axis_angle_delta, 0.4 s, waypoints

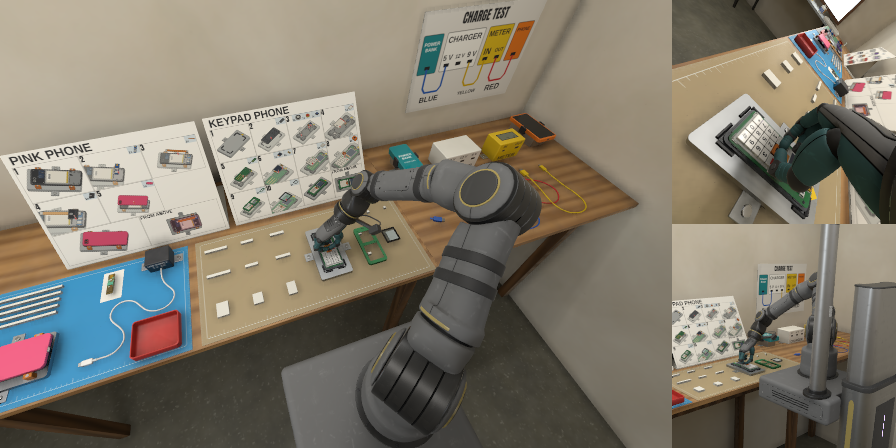R 440 6 22, 1 0 -100, 0 100 0, 0, tips 15 32 90, 16 46 91, 6 36 61. Base. Camera 11 133 692, 59 -21 -78, -33 -94 0

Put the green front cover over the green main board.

position: 0.1 0.0 1.4; rotation: -0.57 0.79 0.21 0.6; gripper: 0.0; thumb: 0.0 -0.1 0.1; index: 0.0 0.1 0.1; middle: 0.0 0.0 0.1
base: 0.1 -0.1 0.0
